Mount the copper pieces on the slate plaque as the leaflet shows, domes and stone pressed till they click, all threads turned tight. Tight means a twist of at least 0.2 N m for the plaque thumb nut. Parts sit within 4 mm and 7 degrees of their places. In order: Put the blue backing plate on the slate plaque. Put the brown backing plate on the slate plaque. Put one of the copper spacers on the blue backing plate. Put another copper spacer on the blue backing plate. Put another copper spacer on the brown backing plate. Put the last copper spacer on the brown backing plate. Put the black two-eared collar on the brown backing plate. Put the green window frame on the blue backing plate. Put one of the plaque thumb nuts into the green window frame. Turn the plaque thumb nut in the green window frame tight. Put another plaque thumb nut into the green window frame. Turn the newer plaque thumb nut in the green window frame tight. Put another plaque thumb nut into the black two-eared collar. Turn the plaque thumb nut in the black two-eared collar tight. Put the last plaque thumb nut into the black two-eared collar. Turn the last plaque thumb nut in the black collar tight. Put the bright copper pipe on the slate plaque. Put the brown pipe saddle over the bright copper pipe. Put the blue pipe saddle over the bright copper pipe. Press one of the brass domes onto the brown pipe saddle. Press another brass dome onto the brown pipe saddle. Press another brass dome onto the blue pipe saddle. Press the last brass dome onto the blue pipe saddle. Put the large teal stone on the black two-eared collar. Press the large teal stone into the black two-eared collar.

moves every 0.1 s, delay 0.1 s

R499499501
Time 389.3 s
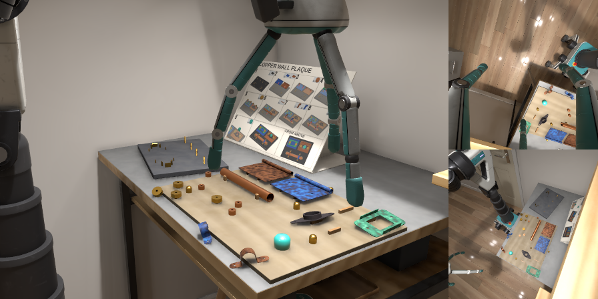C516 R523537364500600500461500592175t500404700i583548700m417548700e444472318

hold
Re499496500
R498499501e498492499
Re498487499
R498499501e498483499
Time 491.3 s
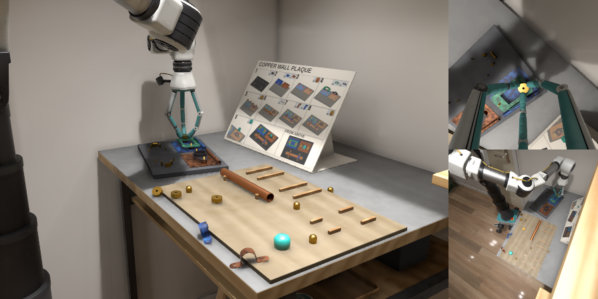C516 R467587586500600500588500547019t500485699i513508699m486508699e472501495

R500500500500575500500
R499499500500575500500e489512499
R499499500500575499500
R499499500500576499500
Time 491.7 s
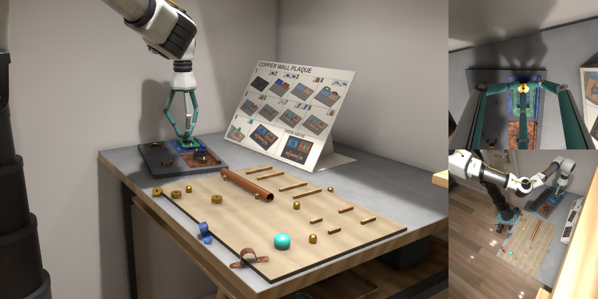C516 R468587586500600500592500461019t500485699i514508699m486508699e469505495

R499499499500572499500t500509497i487496496m513492495e488512500
R499499499500551500500t500503499i496498499m504497499
R499498499500527500500t500499500i501500500m499500500
Rt500499500i501501500m499500500
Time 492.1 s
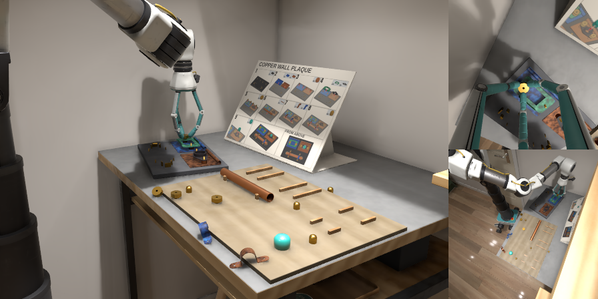C516 R468587586500600500550500413021t500484699i515508699m485509699e466509494

R499498500500503499500t500498500i501502500m498501500
Rt500498500i501502500m498501500
Rt500497500i502501500m497501500
Rt500498500i502501500m498501500
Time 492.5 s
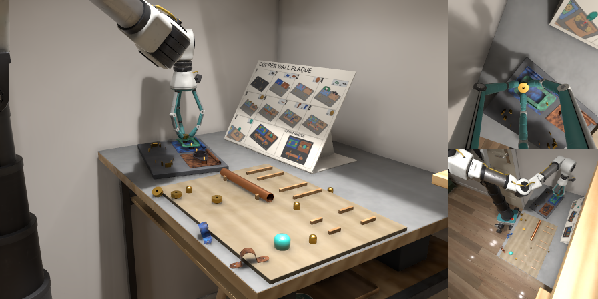C516 R468587586500600500548500412027t500480699i517510699m482510699e466509494

Rt500498500
R498498499500487500500i501501500
R498497499500463500500
R499497499500442500500t500499501e512487501
R499497500500430500500
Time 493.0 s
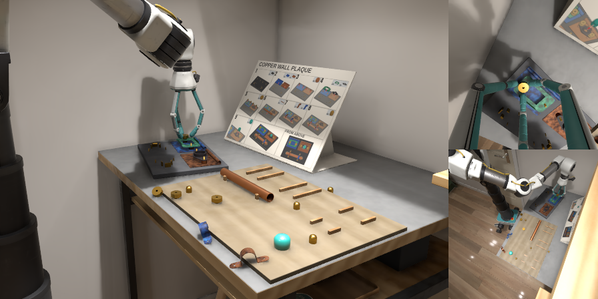C516 R468587586500600500560500420029t500479699i518511700m481510699e467508494

R499498500500426500500
R499499500500425500500
R499499499500424500500e510485503
R498499500500424500500
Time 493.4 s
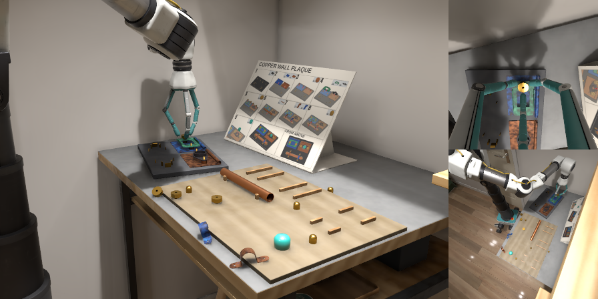C516 R468586586501600500600499502030t500478700i518511700m481510699e472503494

R499498500499424500500
R498499500499425500500
R499499499499425500500e506486504
R499499499500425500500
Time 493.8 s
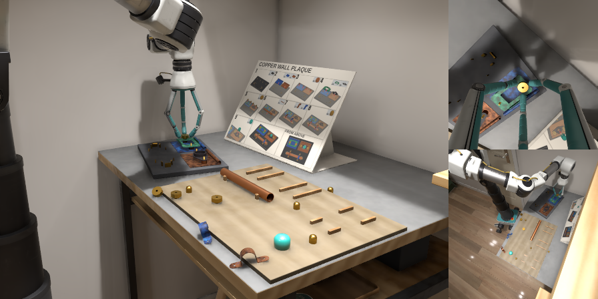C516 R468586586501600500561500579030t500478700i518511700m481510699e474498495

R499498499500424500500
R499498500500424500500
R498499500499424500500e502487505
R499499500499425500500
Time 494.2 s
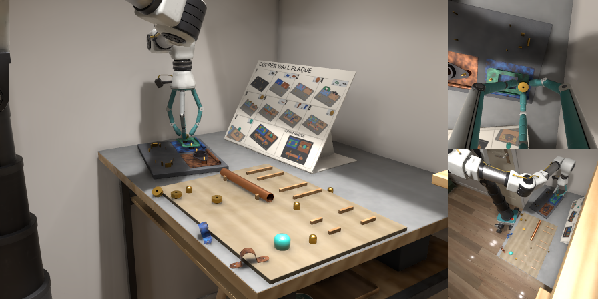C516 R468586586500600501477500597030t500478700i518511700m481510699e476494496

R499499500499425500500
R499498500500425500500
R498499499500424500500e502490503
R498499499500424500500
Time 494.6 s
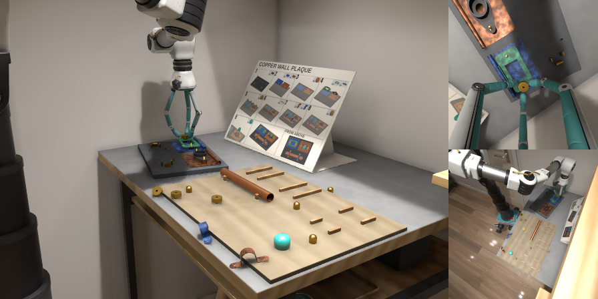C516 R468586586500600500416500554030t500478700i518511700m481510699e477492497

R499499499500424500500
R499499500500424500500
R499499500500424500500e500491504
R499498500500425500500
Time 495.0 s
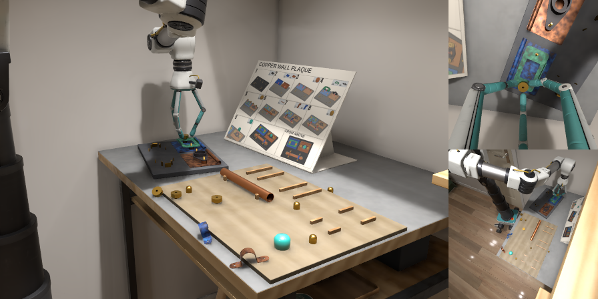C516 R468587586500600500409500458030t500478700i518511700m481510699e478488498

R499499500500425500500t500506500i496497500m504498500
R498501499500425500500
R499502499500437499500t500506500i496497500m504498500
R499501500500461499500t500501500i499500500m504498500e498497503
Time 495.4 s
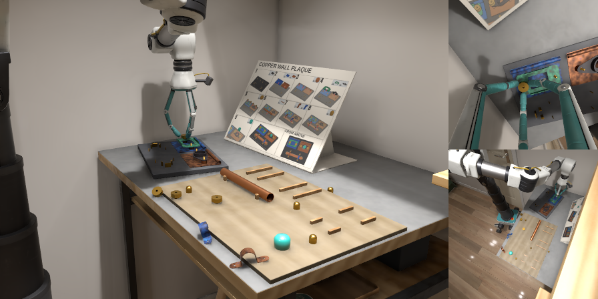C516 R468587586500600500464500407023t500483700i516509700m484509699e478486498

R498501500500495500500t500504499i497499499m503499499
R498500499500531500500t500509497i491495497m509495497
R499500499500557500500t500512496i487492495m513493495
R499500499500570500500m511492495e498506499
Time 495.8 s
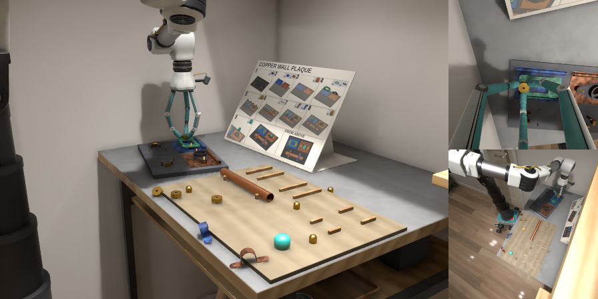C516 R468587586500600500483500401021t500484700i515508700m486509699e478486499

R499500499500574500500i486494495m511492495
R498499499500575500500t500512496i484494495m513490495
R498499499500576500500t500514495i482493494m514489494e497507499
R498499500500576500500m515489494
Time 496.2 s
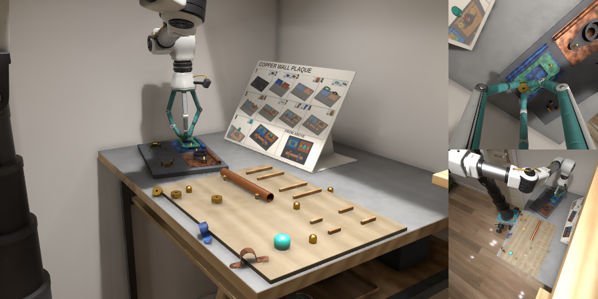C516 R468587586500600500416500446019t500484699i515507699m487509699e478488498

R498499500500576500500i482493494
R498499500500575500500m516488493
R498499500500575500500e496508500
R498499500500576500500
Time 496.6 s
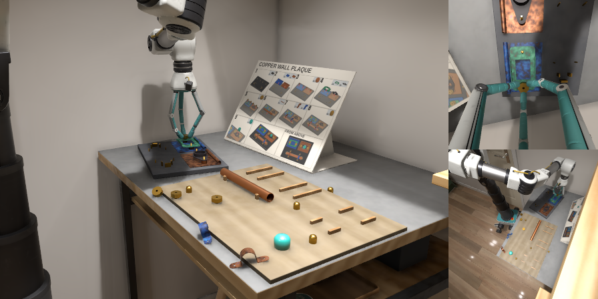C516 R468587586500600500409500542019t500485699i514507699m487508699e477492497

R498499500500576500500i481494493
R498499501500576500500
R498499501500575500500e494509500
R499499501500575499500
